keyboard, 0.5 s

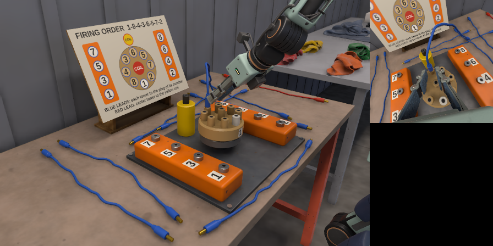R 94 332 839, -45 71 54, 76 -1 65, 26. Base. Camera 1311, 0 45 89, 100 0 0

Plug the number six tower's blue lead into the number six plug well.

> d39 r22 s9 k8 q8 l15 z6
